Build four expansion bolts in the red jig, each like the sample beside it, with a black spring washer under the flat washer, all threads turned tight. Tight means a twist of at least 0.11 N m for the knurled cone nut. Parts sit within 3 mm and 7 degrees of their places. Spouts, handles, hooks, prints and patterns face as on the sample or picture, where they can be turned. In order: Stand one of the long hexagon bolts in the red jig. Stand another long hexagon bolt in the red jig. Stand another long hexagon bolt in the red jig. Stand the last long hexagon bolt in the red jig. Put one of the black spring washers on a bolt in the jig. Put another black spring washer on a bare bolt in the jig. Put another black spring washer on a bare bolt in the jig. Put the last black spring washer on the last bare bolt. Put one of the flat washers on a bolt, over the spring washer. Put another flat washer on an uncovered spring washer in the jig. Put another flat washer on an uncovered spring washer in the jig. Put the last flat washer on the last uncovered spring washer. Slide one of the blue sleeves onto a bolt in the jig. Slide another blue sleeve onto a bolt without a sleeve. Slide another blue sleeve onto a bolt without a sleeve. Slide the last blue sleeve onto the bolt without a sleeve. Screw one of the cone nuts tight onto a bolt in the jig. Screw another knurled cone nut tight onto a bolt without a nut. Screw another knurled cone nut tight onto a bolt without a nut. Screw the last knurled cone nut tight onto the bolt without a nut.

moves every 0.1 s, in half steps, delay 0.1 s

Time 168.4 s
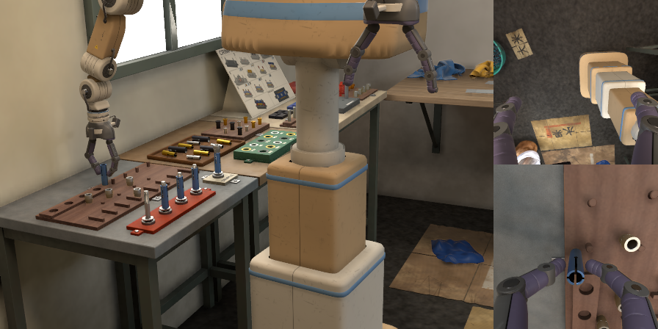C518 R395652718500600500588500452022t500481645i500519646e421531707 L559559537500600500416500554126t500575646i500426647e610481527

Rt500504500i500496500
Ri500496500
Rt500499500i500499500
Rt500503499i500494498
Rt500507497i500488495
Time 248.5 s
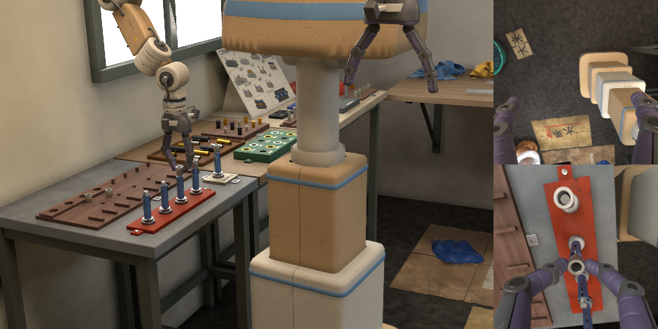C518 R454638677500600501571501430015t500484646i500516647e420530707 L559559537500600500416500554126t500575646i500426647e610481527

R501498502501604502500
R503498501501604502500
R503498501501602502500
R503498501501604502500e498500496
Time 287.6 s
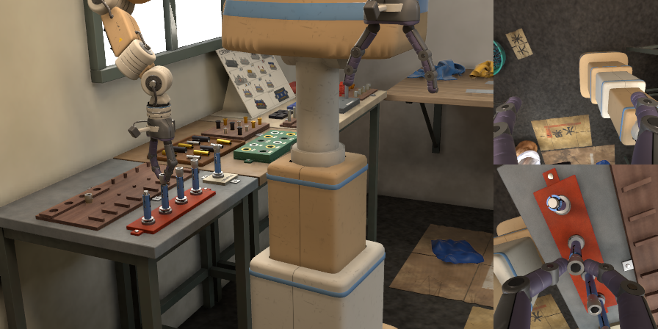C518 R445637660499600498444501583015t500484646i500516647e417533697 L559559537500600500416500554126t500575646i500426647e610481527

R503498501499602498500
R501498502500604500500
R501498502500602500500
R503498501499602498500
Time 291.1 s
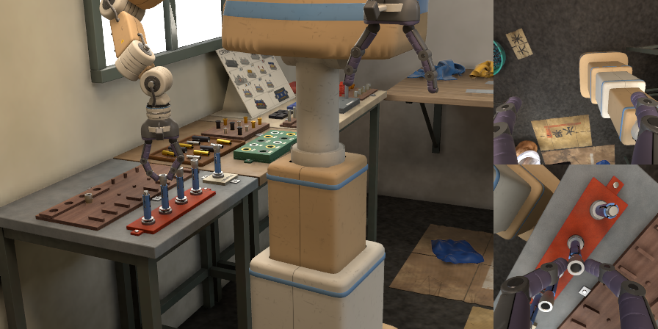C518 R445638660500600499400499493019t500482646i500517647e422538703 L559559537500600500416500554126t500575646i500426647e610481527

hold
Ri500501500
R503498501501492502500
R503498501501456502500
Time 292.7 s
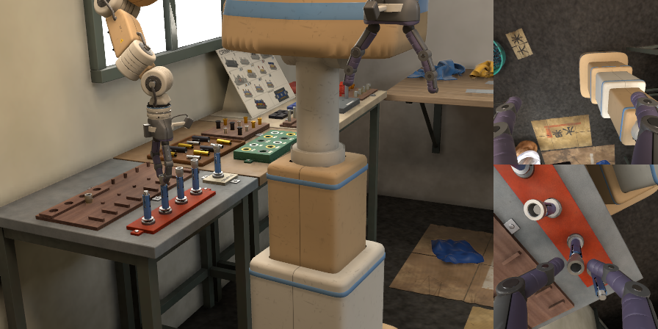C518 R445638660499600499554499416027t500478646i500521647e419536701 L559559537500600500416500554126t500575646i500426647e610481527

R501498502501396502500
R503498501503396501500
R501498502501396502500
R501498502501398502500
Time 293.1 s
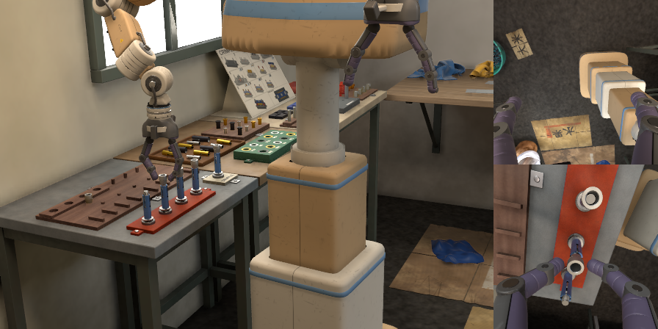C518 R445638660499600499598501479027t500478646i500521647e419535699 L559559537500600500416500554126t500575646i500426647e610481527

R502496499501398502500
R503498501501396502500
R501498502501396502500
R501498502501398502500
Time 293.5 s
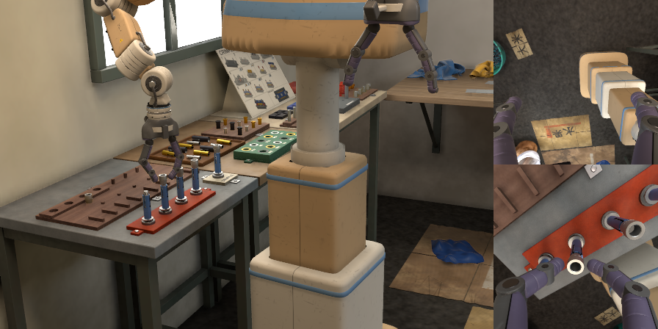C518 R445638660499600499585502553027t500478646i500521647e418535699 L559559537500600500416500554126t500575646i500426647e610481527

R502498504501396502500
R501498502501396502500
R501496502501398502500
R503496501501396502500
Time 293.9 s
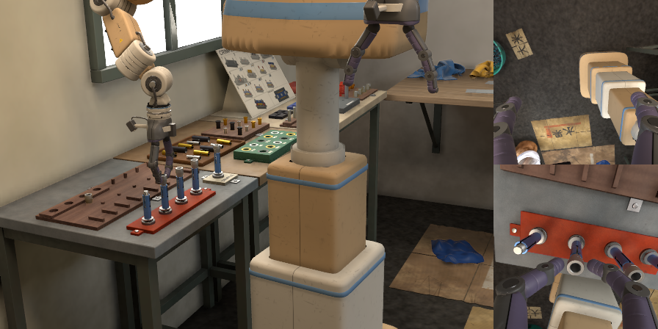C518 R445638660499600499523502597027t500478646i500521647e417534698 L559559537500600500416500554126t500575646i500426647e610481527

R503498501501398502500
R503498501501396502500
R501498502501398502500
R501498502501396502500e492494489
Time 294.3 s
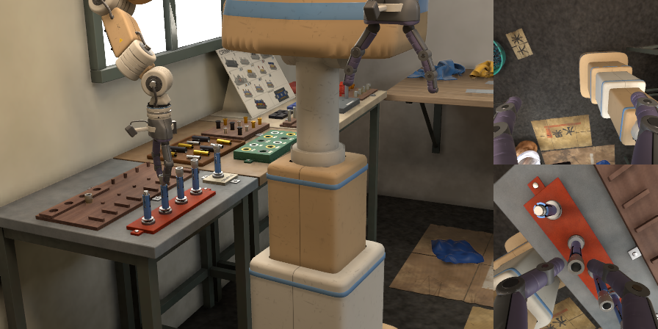C518 R445638660499600499448500585027t500478646i500521647e417534697 L559559537500600500416500554126t500575646i500426647e610481527

R501498502501404502500
R500498500500438500500
hold
hold
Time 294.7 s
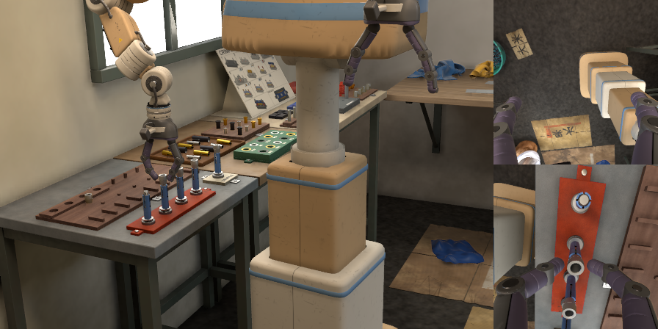C518 R445638660499600498407500536027t500478646i500521647e416533696 L559559537500600500416500554126t500575646i500426647e610481527

R504496503500500500500
hold
R503498501t500506500i500494500
hold
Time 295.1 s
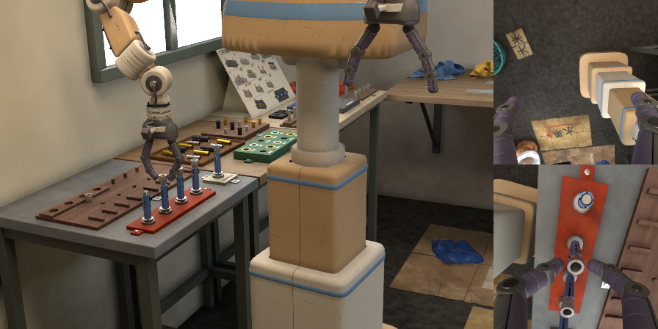C518 R445638660499600499406500535027t500478646i500521647e416533696 L559559537500600500416500554126t500575646i500426647e610481527

Rt500506500i500494500
Rt500506500i500494500
Rt500504499i500494498
Rt500506497i500490496
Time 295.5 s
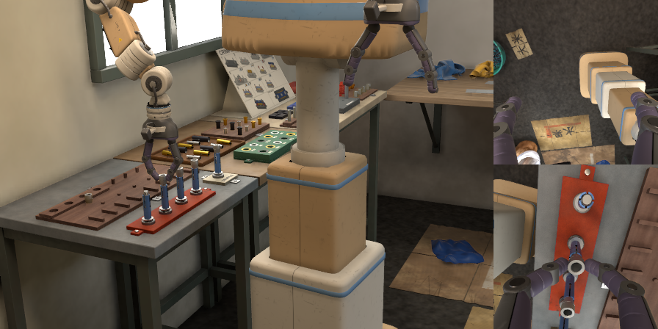C518 R445638660499600499406500535016t500484647i500517648e416533696 L559559537500600500416500554126t500575646i500426647e610481527

R501498502500508500500
R501498502500544500500t500508497i500488496
R501498502499582498500i500489496
R503498501499598498500
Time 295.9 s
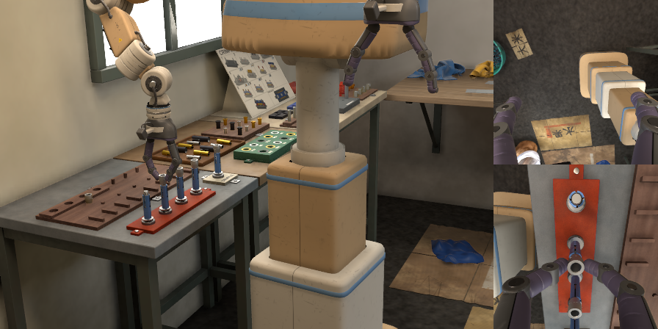C518 R445638660499600499417500555015t500484646i500516647e416533696 L559559537500600500416500554126t500575646i500426647e610481527

R503498501500604500500
R503498501500602500500
R501498502499604498500
R501498502497602499500
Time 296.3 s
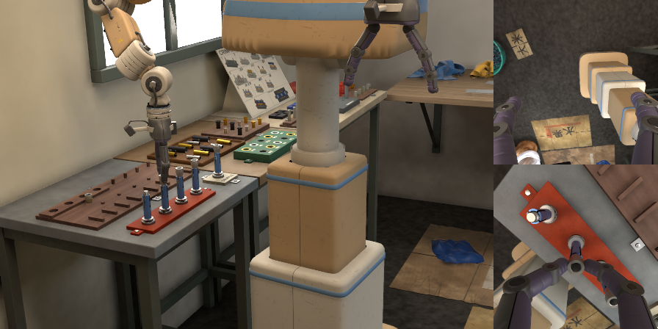C518 R445638660499600499479501598015t500484646i500516647e417534697 L559559537500600500416500554126t500575646i500426647e610481527

R501498502498604501500
R503498501499604498500
R503498501499602498500
R501498502499604498500
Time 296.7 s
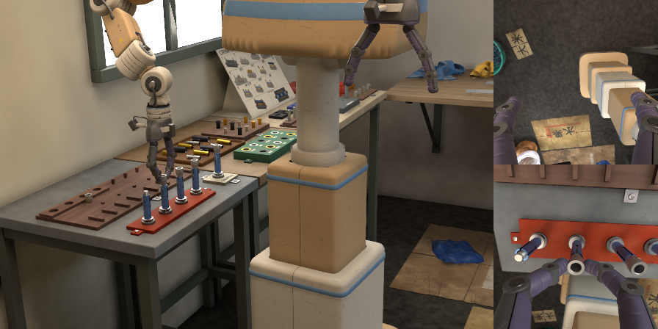C518 R445638660499600499554502584015t500484646i500516647e417534698 L559559537500600500416500554126t500575646i500426647e610481527

R501498502499604498500
R501498502500602500500
R503498501500604500500
R503498501499604498500
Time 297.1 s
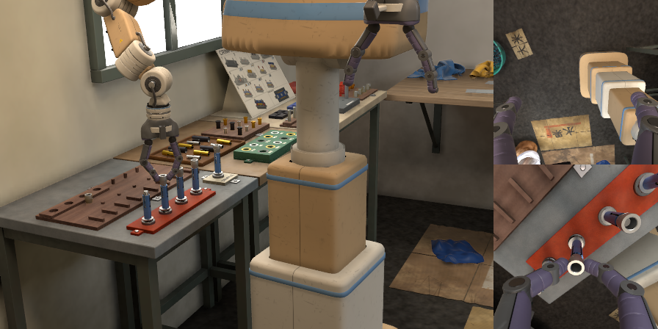C518 R445638660499600499598501522015t500484646i500516647e418535699 L559559537500600500416500554126t500575646i500426647e610481527

R503498501499602498500
R501498502499602498500
R501498502497606499500e502500499
R503498501498602501500
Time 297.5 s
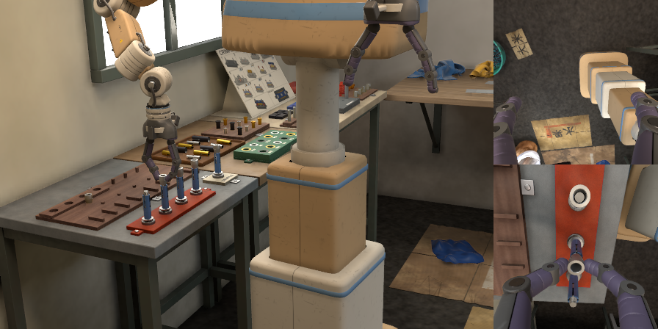C518 R445638660500600499585500447015t500484646i500516647e419536700 L559559537500600500416500554126t500575646i500426647e610481527

R503496501500604500500
R503498501499604498500
R503498501499606498500
R501498502499604498500
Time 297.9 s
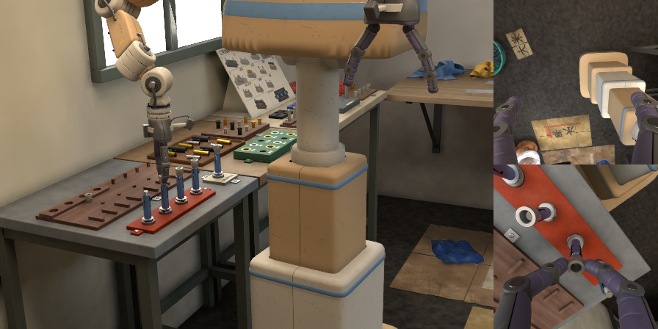C518 R445638660499600499523499403015t500484646i500516647e420536701 L559559537500600500416500554126t500575646i500426647e610481527

R501498502497604499500
R503498501497604499500
R503498501499604498500
R501498502499602498500
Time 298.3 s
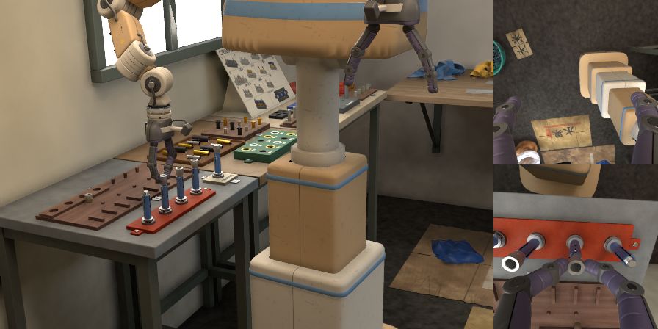C518 R445638660499600499447498415015t500484646i500516647e421537702 L559559537500600500416500554126t500575646i500426647e610481527

R501498502499604498500
R501498502500602500500e501504497
R503498501500596500500
R503496501498562501500
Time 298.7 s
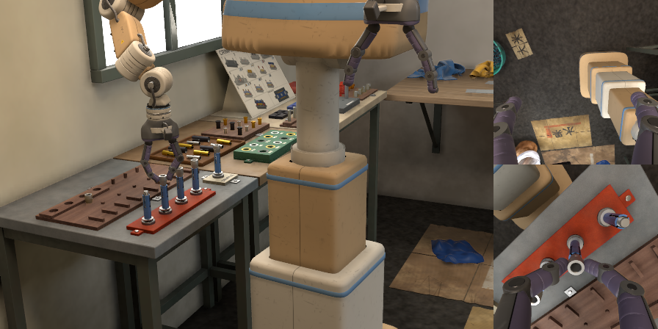C518 R445638660499600499403499476015t500484646i500516647e422538703 L560559537500600500416500554126t500575646i500426647e610481527

hold
R501498502500502500500
hold
hold
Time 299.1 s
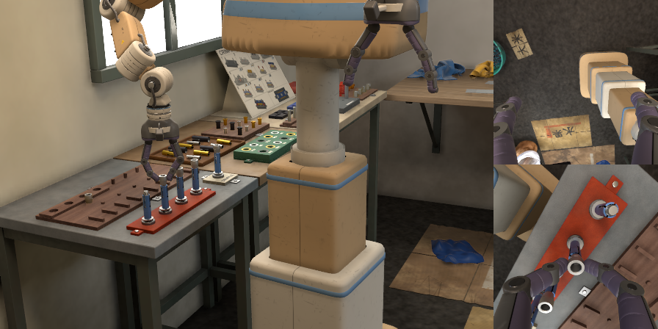C518 R445638660499600499400499493015t500484646i500516647e422538703 L559559537500600500416500554126t500575646i500426647e610481527

Rt500506498i500492497
Rt500502499i500497499
Rt500499500i500501500
Rt500497500i500503500
Rt500495500i500505500
Rt500495500
Rt500497500
hold
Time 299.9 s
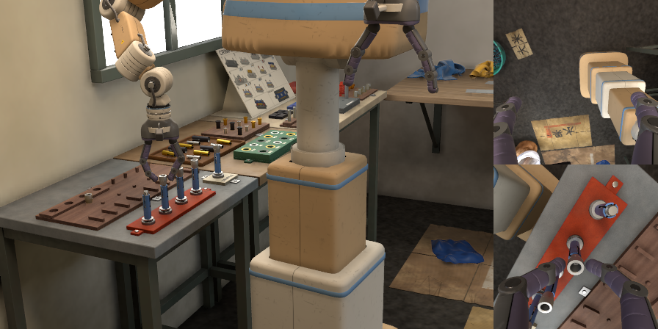C518 R445638660499600499400499493025t500479647i500520647e422538703 L559559537500600500416500554126t500575646i500426647e610481527

R503498501500494500500i500500499
R503498501500458500500
R501498502501418502500
R501498502501400502500
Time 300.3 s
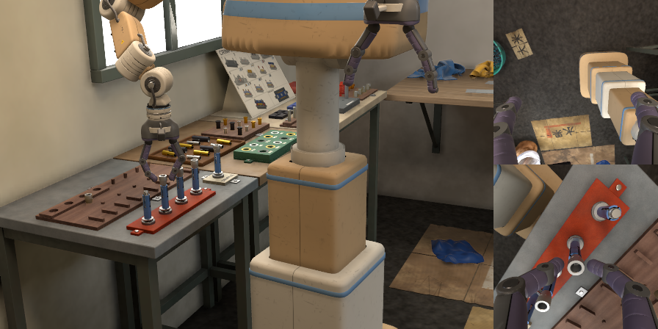C518 R445638660499600499402499480026t500478647i500521647e422538703 L559559537500600500416500554126t500575646i500426647e610481527

R501496502501398502500
R501498502501398502500
R503498501501398502500
R503498501501396502500
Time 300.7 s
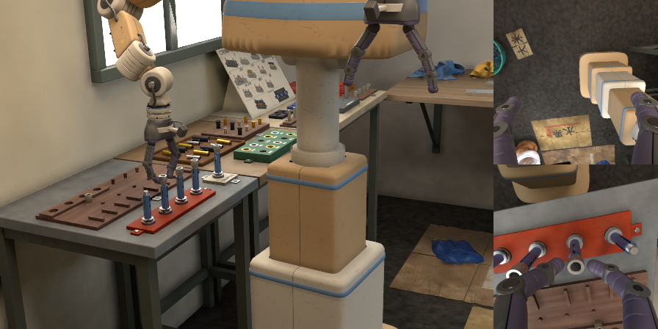C518 R445638660499600499443498418026t500478647i500521646e421537702 L559559537500600500416500554126t500575646i500426647e610481527

R501498502500398500500
R501498502503396501500
R503498501501396502500
R503498501501396502500
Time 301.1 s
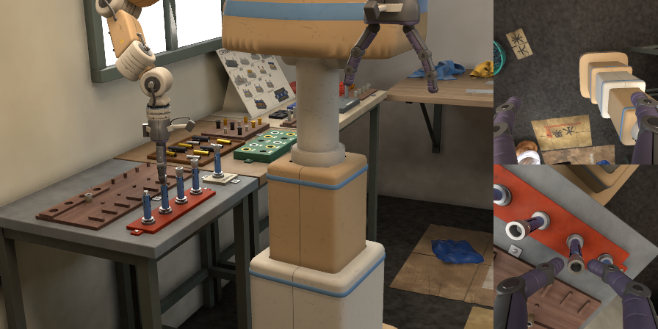C518 R445638660499600499517499401026t500478647i500521646e420536701 L559559537500600500416500554126t500575646i500426647e610481527

R501496502501396502500
R503496501501396502500
R503498501501396502500
R501498502501396502500
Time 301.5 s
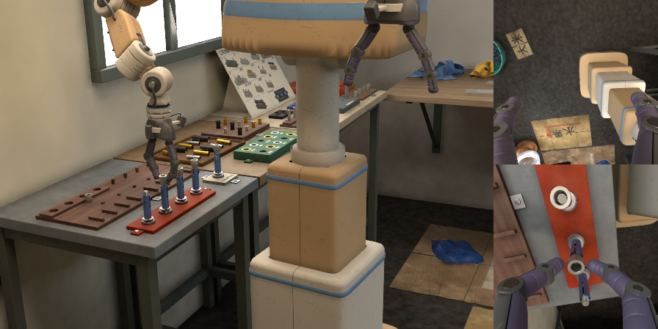C518 R445638660499600499581500442026t500478647i500521646e419536700 L559559537500600500416500554126t500575646i500426647e610481527

R501498502501396502500
R503498501501396502500e492496489
R503498501501396502500
R501498502501396502500
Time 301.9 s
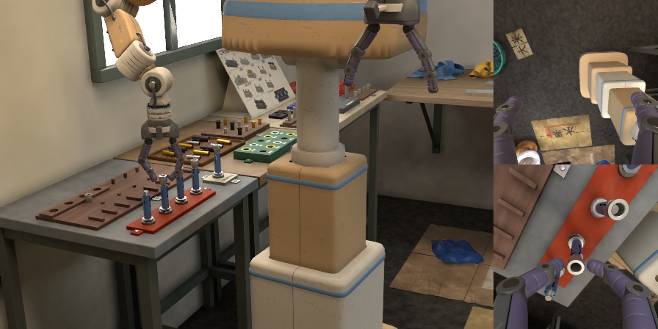C518 R445638660499600498599501516026t500478647i500521646e418535699 L559559537500600500416500554126t500575646i500426647e610481527

R501498502501398502500
R501498502501398502500
R501498502501396502500
R501498502501396502500
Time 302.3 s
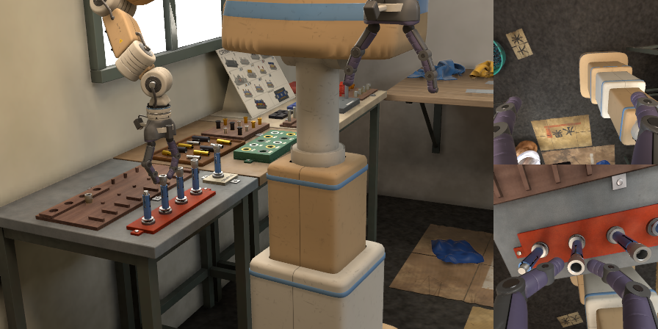C518 R445638660499600498559502581026t500478647i500521646e417534698 L559559537500600500416500554126t500575646i500426647e610481527

R503496501501396502500
R503496501501398502500
R503498501501398502500
R501498502501396502500
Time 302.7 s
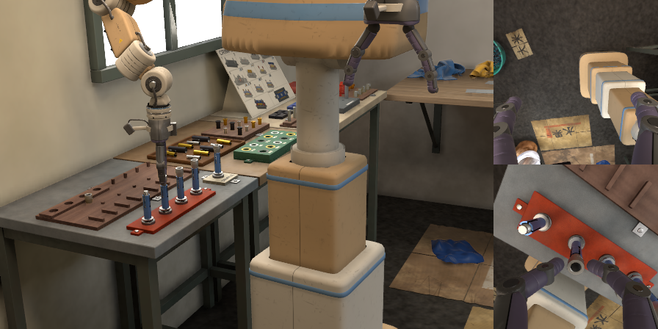C518 R445638660499600499485501599026t500478647i500521646e417534697 L559559537500600500416500554126t500575646i500426647e610481527

R502498504501396502500
R501498502501398502500
R503498501501404502500
R503498501500438500500
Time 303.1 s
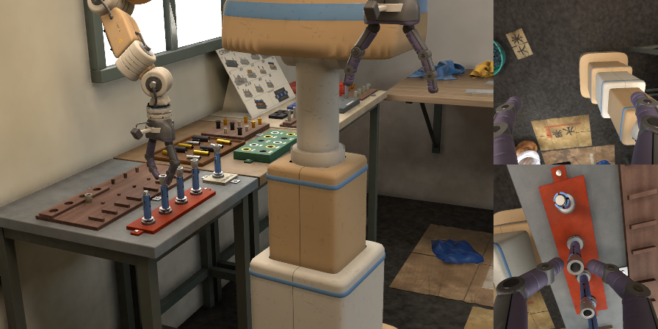C518 R445638660499600499420500560026t500478647i500521646e416533697 L559559537500600500416500554126t500575646i500426647e610481527

hold
hold
hold
Rt500506499i500496500
hold
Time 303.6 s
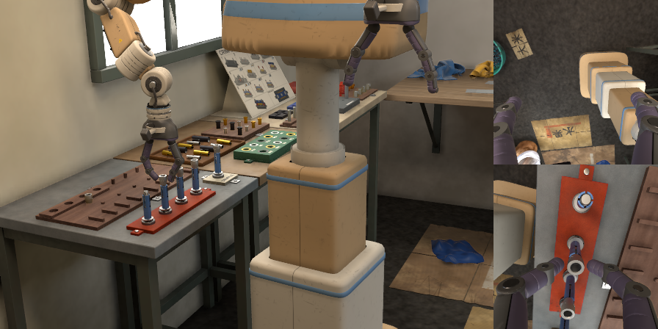C518 R445638660499600499407500536026t500478647i500521646e416533696 L559559537500600500416500554126t500575646i500426647e610481527

Rt500506499i500496500
Rt500505500i500496500
Rt500499500i500499500
Rt500502499i500495498
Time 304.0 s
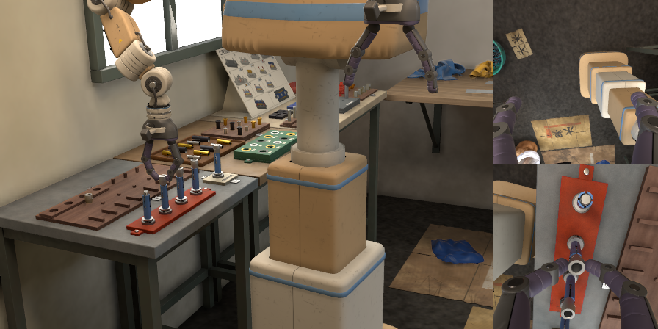C518 R445638660499600498407500537017t500484646i500518647e416533696 L559559537500600500416500554126t500575646i500426647e610481527

Rt500505498i500492497
hold
R503498501500522500500
R503498501500564500500i500493498
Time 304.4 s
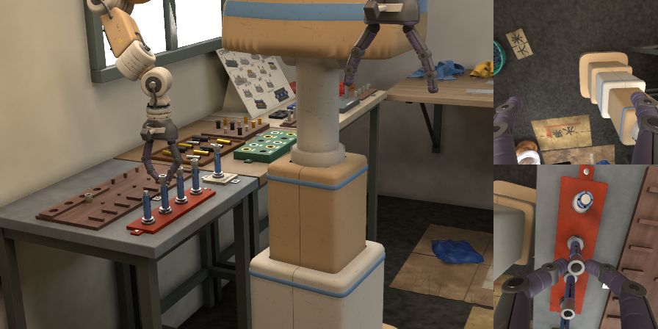C518 R445638660499600499408500538016t500484646i500517646e416533696 L559559537500600500416500554126t500575646i500426647e610481527

R501498502500594500500
R501498502499604498500
R501498502499604498500e499498498
R501498502499604498500
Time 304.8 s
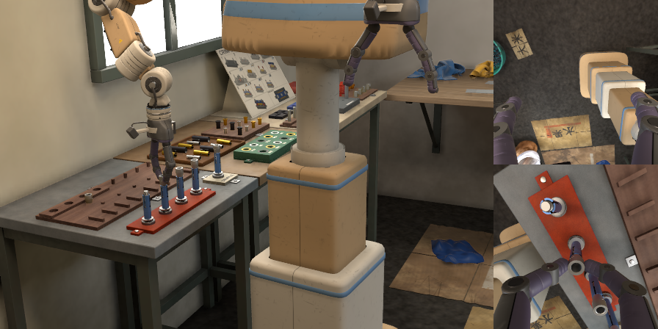C518 R445638660499600499453501588016t500484646i500516646e417534697 L559559537500600500416500554126t500575646i500426647e610481527

R501498502500604500500
R503498501500602500500
R503498501497604499500
R501498502497604499500
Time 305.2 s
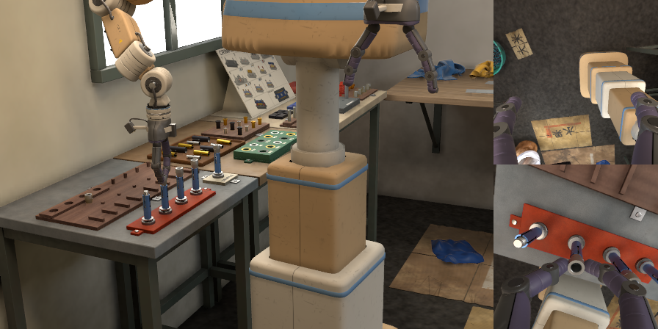C518 R445638660499600499529501596016t500484646i500516646e417534697 L559559537500600500416500554126t500575646i500426647e610481527

R501498502499602498500
R503498501499602498500
R503498501500604500500
R503498501500604500500
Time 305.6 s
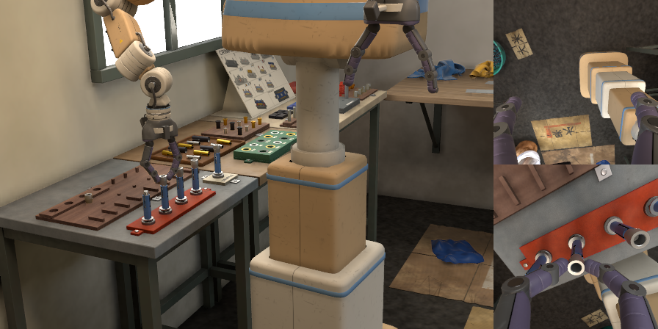C518 R445638660499600498588501547016t500484646i500516646e418535699 L559559537500600500416500554126t500575646i500426647e610481527

R501498502499602498500
R501498502499602498500
R501498502499602498500
R503498501499602498500
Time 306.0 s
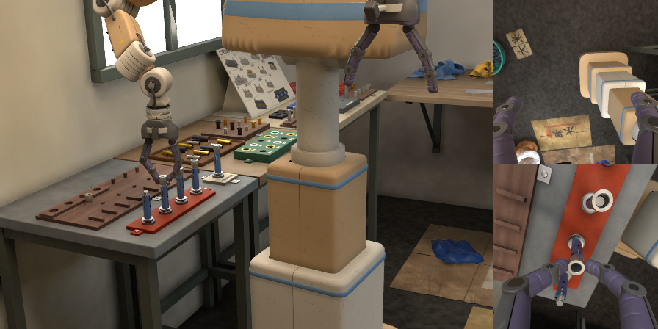C518 R445638660499600499596500471016t500484646i500516646e419536700 L559559537500600500416500554126t500575646i500426647e610481527

R503498501500600500500
R503498501500604500500e500502500
R503498501497606499500
R501498502497604499500
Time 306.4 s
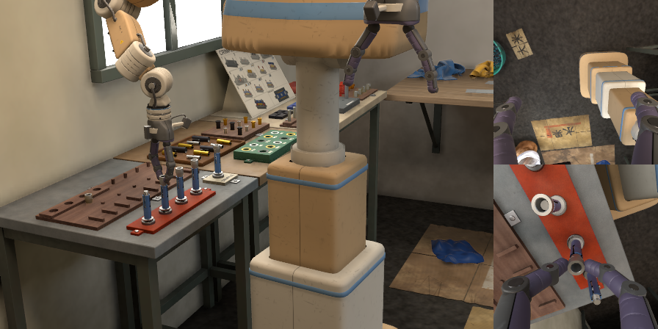C518 R445638660499600499549500413016t500484646i500516646e420536700 L559559537500600500416500554126t500575646i500426647e610481527

R501498502499604498500
R503498501499604498500
R503498501499604498500
R500496500500602500500
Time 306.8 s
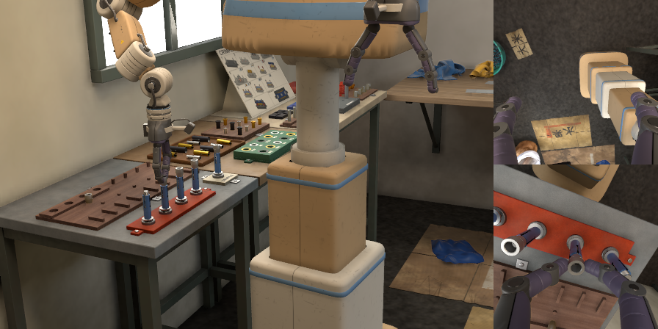C518 R445638660499600499473499404016t500484646i500516646e421537702 L559559537500600500416500554126t500575646i500426647e610481527

R501498502500602500500
R503498501497606499500
R503498501497604499500
R501498502499602498500e500502500
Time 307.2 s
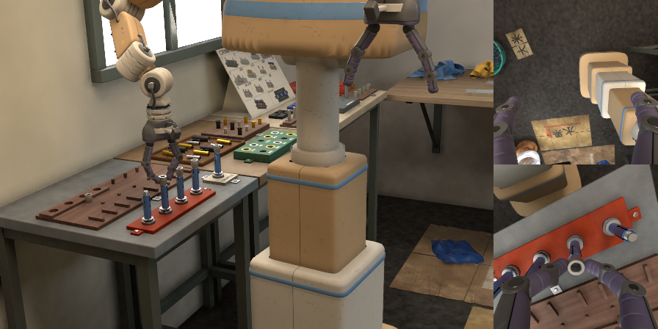C518 R445638660499600499413499451016t500484646i500516646e422538703 L559559537500600500416500554126t500575646i500426647e610481527

R501498502500580500500
R501496502500540500500
hold
R503498501
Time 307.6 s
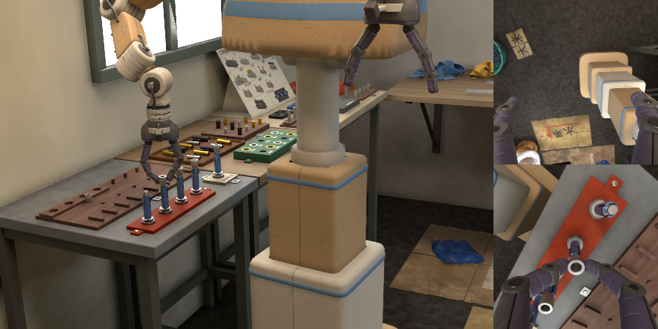C518 R445638660499600499400499495016t500484646i500516646e422538703 L559559537500600500416500554126t500575646i500426647e610481527

hold
Rt500503499i500497499
Rt500499500i500499500
Rt500498500i500502500
Rt500496500i500504500
hold
Rt500497500i500502500
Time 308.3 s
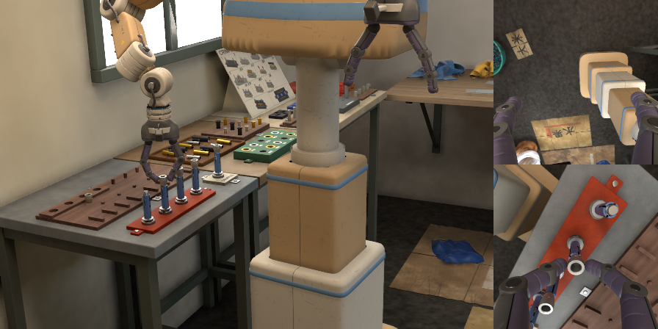C518 R445638660499600499400499495022t500481646i500519646e422538703 L559559537500600500416500554126t500575646i500426647e610481527

hold
hold
R501498502500476500500
R501498502501432502500
R501498502501402502500i500501500
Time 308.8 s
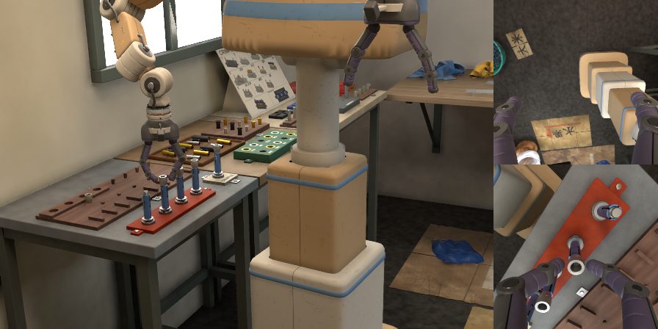C518 R445638660499600499402499481025t500479646i500520646e422538703 L559559537500600500416500554126t500575646i500426647e610481527

R503498501501392502500
R502498499501392502500
R501498502501390502500
R501496502501392502500
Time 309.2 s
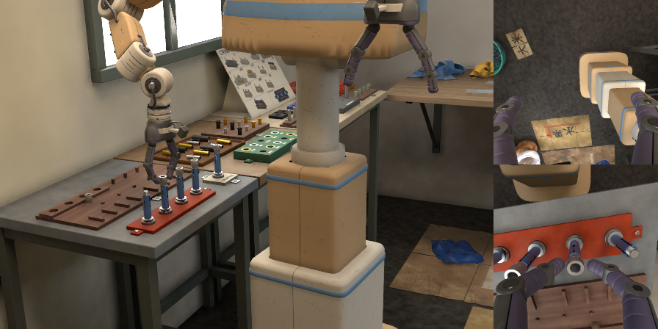C518 R445639660499600499446498416026t500479646i500521646e421538702 L559559537500600500416500554126t500575646i500426647e610481527

R503496501500392500500
R501498502501392502500
R501498502501392502500
R504498503501394502500
